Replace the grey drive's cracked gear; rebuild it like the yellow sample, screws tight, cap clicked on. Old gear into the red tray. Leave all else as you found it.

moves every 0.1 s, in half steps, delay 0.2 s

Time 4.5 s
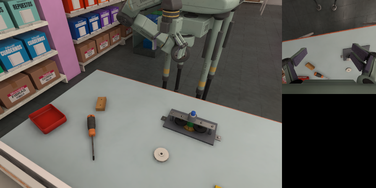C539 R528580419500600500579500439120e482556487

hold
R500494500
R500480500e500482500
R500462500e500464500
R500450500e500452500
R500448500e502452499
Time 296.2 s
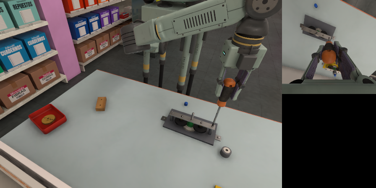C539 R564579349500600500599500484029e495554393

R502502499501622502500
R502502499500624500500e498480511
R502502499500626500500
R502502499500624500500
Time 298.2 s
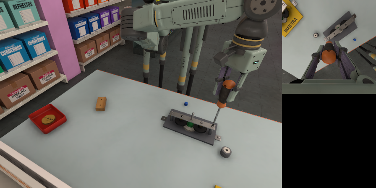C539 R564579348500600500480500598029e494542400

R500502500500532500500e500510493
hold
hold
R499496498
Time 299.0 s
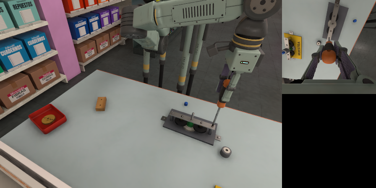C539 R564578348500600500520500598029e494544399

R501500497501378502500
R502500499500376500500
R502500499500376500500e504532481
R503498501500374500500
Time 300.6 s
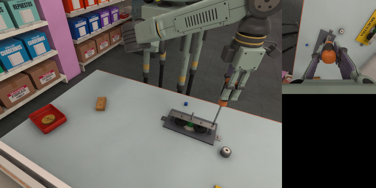C539 R565577349501600500514500401029e496554393

R498500501500376500500e498498501
R496500500500378500500
R497500499500386500500e498494504
R500506500500426500500
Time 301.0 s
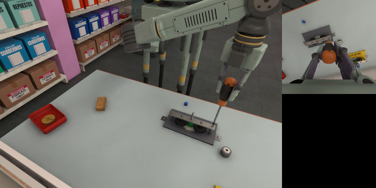C539 R564577349500600500585500448029e495554393

R500510500500480500500
R500510500500544500500e495490508
R500506500500594500500e497474514
R503502501500618500500e498478511
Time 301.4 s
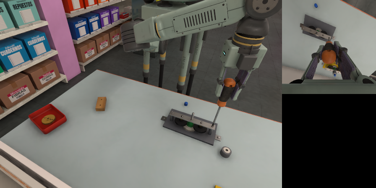C539 R564579349500600501599500484029e494552394

R503502501501622502500
R502502499501622502500
R502502499500622500500
R501502497500624500500e500482512
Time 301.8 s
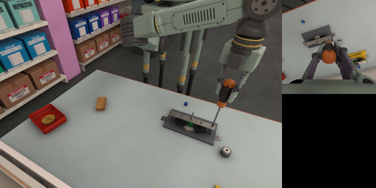C539 R565579349500600500555500417029e494547397

R501502497500624500500e501498502
R501502497500626500500
R501502497500624500500e501504497
R501502497500626500500e499502498
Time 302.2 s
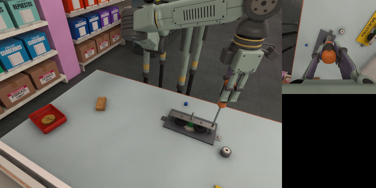C539 R565579348501600500471500404029e494545398

R499502498500624500500e500508496
R499502498500622500500
R499502498500622500500e499504498
R499502498500624500500
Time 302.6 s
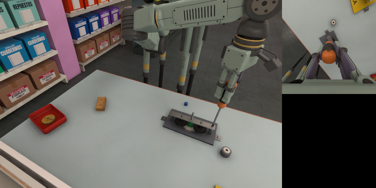C539 R565579348501600499408500462029e494545398

R497502499500624500500e498506497
R497502499500624500500
R497502499500626500500e498498501
R498502501500624500500e498506497
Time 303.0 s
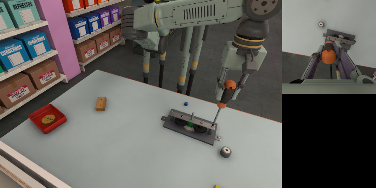C539 R564579348500600499412500547029e494544399

R498502501498624501500e497504499
R498502501500626500500
R498502501500616500500
R500502500498576501500
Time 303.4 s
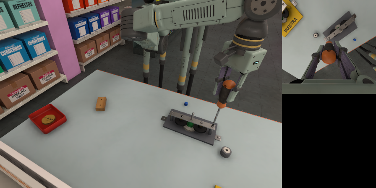C539 R564579348500600500479500598029e494544399

R500502500498528501500
hold
R499502498500500500500
hold
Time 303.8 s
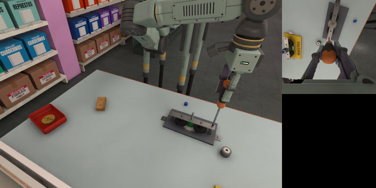C539 R564579348500600500524500597029e494541401

hold
R500496500
R500490500498492501500
R499490498498450501500
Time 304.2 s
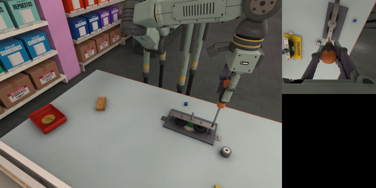C539 R564579348500600500525500597029e494541401

R502494499500406500500
R502500499500382500500e499536477
R502500499500376500500
R502500499500376500500
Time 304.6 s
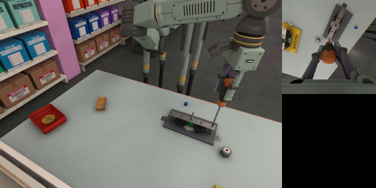C539 R564578348500600499481501598029e494544398

R503498498500376500500
R502500499500378500500
R503500501500376500500
R503500501500374500500
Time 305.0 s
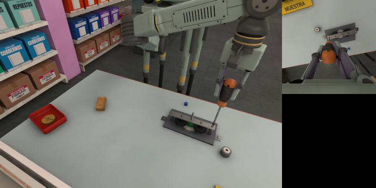C539 R564577348500600499412501548029e495550395

R503500501498376501500e505512492
R501500502500376500500e502504496
R501498502500380500500
R501498502500376500500e501496502
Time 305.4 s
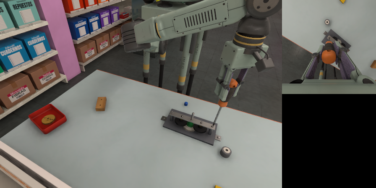C539 R565578348501600499407500462029e495553393

R501500502500378500500
R499500503500378500500e498498501
R499500503500376500500e498496501
R498500501500374500500
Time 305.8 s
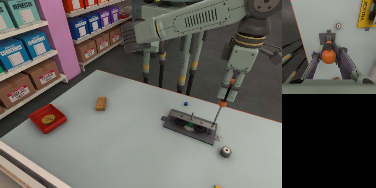C539 R565577348501600500469500405029e496554393

R499500503500374500500e499496503
R498500501500378500500
R497498502498378501500e498500501
R498500501500376500500e498496504
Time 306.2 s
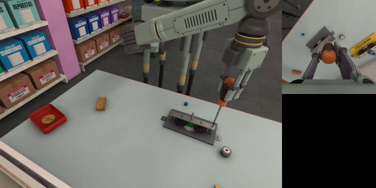C539 R565578349500600501555500416029e495553393

R497502499500384500500
R497506499500426500500
R500512500500478500500
R500510500501540502500
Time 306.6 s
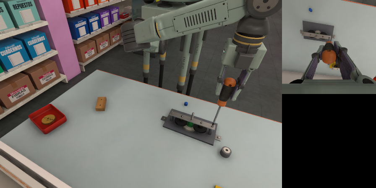C539 R564578349500600500599500483029e495554393

R503504501501588502500
R502502499500612500500
R502502499500620500500
R502502499500618500500
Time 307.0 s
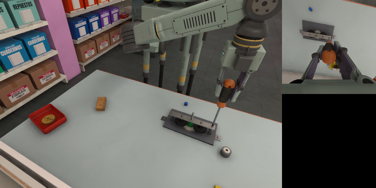C539 R565579349500600501587500450029e495552394

R502502499500616500500e498484508
R502502499500616500500
R501502497500616500500
R501502497500620500500
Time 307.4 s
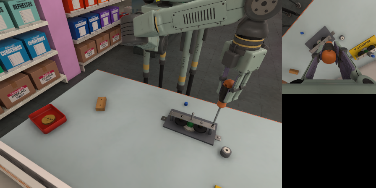C539 R565579348501600500521500402029e494548397

R501502497500618500500e500494504
R501502497500616500500
R501502497500616500500e501504497
R499502498500620500500e497500499
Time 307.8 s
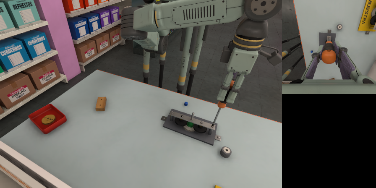C539 R565579348501600500441500419029e494545399

R499502498500618500500e497508495
R499502498500618500500
R499502498500614500500e499498503
R499502498500576500500
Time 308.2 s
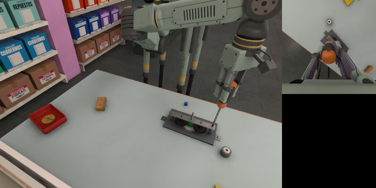C539 R565579348500600500401500488029e494545398

R499502498500532500500
hold
hold
R500494500
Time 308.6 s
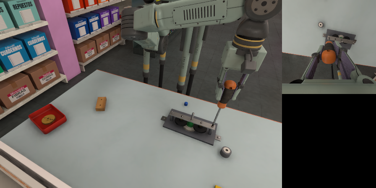C539 R565579348500600500404500529029e494544398

R500488500500502500500
R498484504500490500500
R495480508498470501500
R490482514498438501500
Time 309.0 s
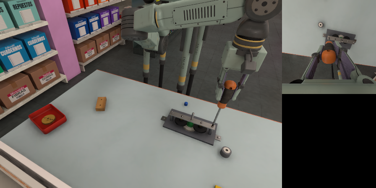C539 R564578348500600500404500527029e494544399

R486488519500412500500
R482490524502398499500
R480492527500392500500
R480494527501392502500e478530492
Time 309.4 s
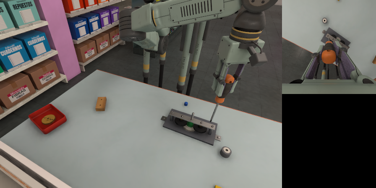C539 R562575351501600499404500471029e491546399

R477496527501388502500
R475496523503390501500e474514505
R473498525503390501500e473506510
R473496525500392500500e470496517
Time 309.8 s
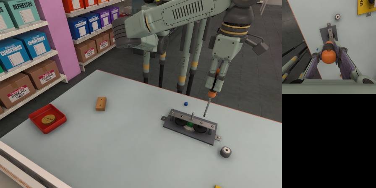C539 R557574357501600500452500412029e486551398

R471498521500390500500e470500517
R470498520500390500500e470496520
R469498518501388502500e471496521
R467498514501388502500e471500518
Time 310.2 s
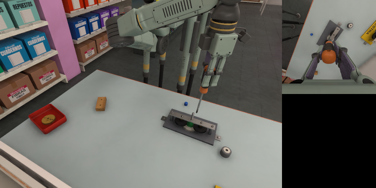C539 R551574361501600500527500404029e479551401

R465498513501390502500e473498520
R464500511502388499500e471504518
R464498511500390500500e473500520
R464500507501388502500e472496523
